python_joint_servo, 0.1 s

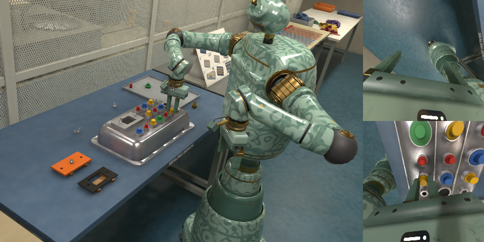R joints 88 38 -95 124 -132 103 -1, 360 -125 115, 0 0 -100, 83 -56 0, 21. L joints 136 94 -121 136 136 -122 85, 294 383 211, 0 0 -100, 0 -100 0, 110. Torso joints 367. Base. Camera 729 1237 839, -26 -84 -48, -97 21 15
right.servo_j([1.540, 0.657, -1.657, 2.166, -2.310, 1.804, -0.018])
right.gripper.move(0.021)
left.servo_j([2.370, 1.648, -2.115, 2.377, 2.382, -2.126, 1.482])
left.gripper.move(0.110)
torso.move(0.367)
base.move(0.000, 0.000, 0.000)

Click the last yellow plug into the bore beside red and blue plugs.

right.servo_j([1.541, 0.657, -1.656, 2.164, -2.307, 1.805, -0.021])
right.gripper.move(0.028)
left.servo_j([2.369, 1.648, -2.115, 2.376, 2.380, -2.125, 1.481])
